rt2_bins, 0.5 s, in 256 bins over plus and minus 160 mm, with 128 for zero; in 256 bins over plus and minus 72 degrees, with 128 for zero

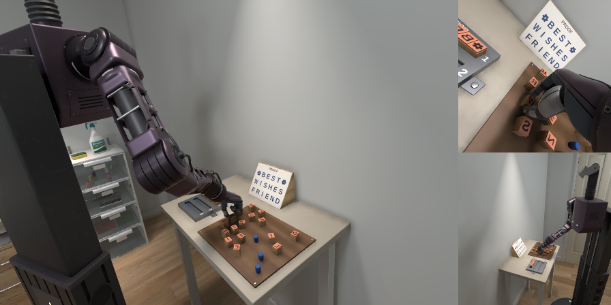R 281 -326 24, 0 0 -100, 87 -50 0, 9, tips 12 23 105, 13 53 106, 5 37 62, -9 34 55, -18 33 50. Base. Camera -355 -658 491, 85 42 -30, 41 -91 -11

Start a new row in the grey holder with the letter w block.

0 129 128 136 128 128 128 255 129 131 126 128 126 127 128 128 125 128 128 126 128 128 126 128 128 128
